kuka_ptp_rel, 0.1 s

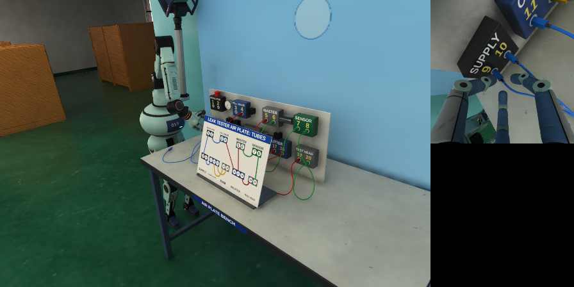R joints 25 41 115 61 55 10, 429 -10 121, 14 70 -70, 11 -71 -70, 30, tips 0 -20 146, 21 13 148, -20 13 147. Torso joints 318. Base. Camera 1667 -1032 738, -68 60 -41, 68 73 -7

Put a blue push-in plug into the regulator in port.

PTP_REL {A1 1.67, A2 -1.21, A3 0.09, A4 -1.71, A5 0.60, A6 0.20}
GRIP(25.0)
SET_index({index_x -1.1, index_y -0.5, index_z 0.4})
